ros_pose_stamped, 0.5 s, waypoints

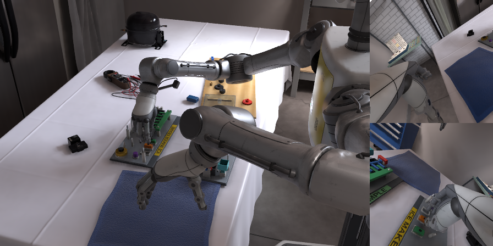R 636 -135 64, 1 3 -100, 16 99 3, 16, tips 16 35 134, 25 66 135, 7 66 135, -11 43 68. L 453 359 256, 0 0 -100, -100 0 0, 104, tips 9 10 133, 25 -112 135, 6 -113 135, -11 -113 131. Base. Camera 327 1006 875, 13 -83 -54, -99 -15 -1
right_pose: {position: {x: 0.6359, y: -0.1347, z: 0.0641}, orientation: {x: 0.080, y: 0.997, z: 0.015, w: 0.002}}
right_gripper: {position: 0.0157}
right_thumb: {thumb_x: 0.0159, thumb_y: 0.0346, thumb_z: 0.1343}
right_index: {index_x: 0.0254, index_y: 0.0665, index_z: 0.1351}
right_middle: {middle_x: 0.0071, middle_y: 0.0665, middle_z: 0.1349}
right_ring: {ring_x: -0.0107, ring_y: 0.0433, ring_z: 0.0681}
left_pose: {position: {x: 0.4535, y: 0.3588, z: 0.2564}, orientation: {x: 0.707, y: -0.708, z: 0.000, w: 0.001}}
left_gripper: {position: 0.1037}
left_thumb: {thumb_x: 0.0088, thumb_y: 0.0099, thumb_z: 0.1331}
left_index: {index_x: 0.0249, index_y: -0.1125, index_z: 0.1348}
left_middle: {middle_x: 0.0065, middle_y: -0.1126, middle_z: 0.1353}
left_ring: {ring_x: -0.0114, ring_y: -0.1131, ring_z: 0.1313}
base: {forward: 0.0000, left: 0.0000, turn_left: 0.000}

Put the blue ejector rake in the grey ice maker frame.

right_pose: {position: {x: 0.6362, y: -0.1342, z: 0.0907}, orientation: {x: 0.080, y: 0.997, z: 0.015, w: 0.001}}
right_gripper: {position: 0.0155}
right_thumb: {thumb_x: 0.0160, thumb_y: 0.0348, thumb_z: 0.1343}
right_index: {index_x: 0.0257, index_y: 0.0677, index_z: 0.1356}
right_middle: {middle_x: 0.0071, middle_y: 0.0666, middle_z: 0.1349}
right_ring: {ring_x: -0.0107, ring_y: 0.0433, ring_z: 0.0711}
left_pose: {position: {x: 0.4534, y: 0.3589, z: 0.2564}, orientation: {x: 0.707, y: -0.708, z: 0.000, w: 0.001}}
base: {forward: 0.0000, left: -0.0001, turn_left: 0.000}
